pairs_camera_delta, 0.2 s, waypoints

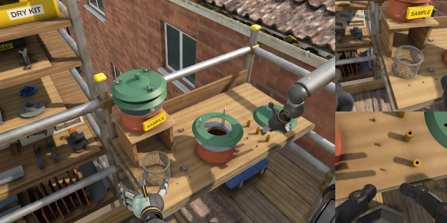R 488 95 1281, -10 45 89, 92 -31 26, 29, tips 0 -28 145, 23 102 129, 0 18 145, -23 102 129. L -78 252 879, -21 -24 95, 97 -18 17, 126, tips 0 76 145, 23 -74 147, 0 -74 147, -23 -74 147. Base. Camera 1052, -4 -77 -63

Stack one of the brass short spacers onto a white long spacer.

R: position x=+13 y=+2 z=+18 rotation rx=+2.8 ry=-0.4 rz=+1.2 grip=+3 thumb thumb_x=+0 thumb_y=+3 thumb_z=+0 index index_x=+0 index_y=+0 index_z=+0 middle middle_x=+0 middle_y=+5 middle_z=+2 ring ring_x=+0 ring_y=+1 ring_z=+0 | L: position x=+0 y=+0 z=+0 rotation rx=+0.0 ry=+0.0 rz=-0.1 | base forward=+0 left=+0 turn_left=+0.0
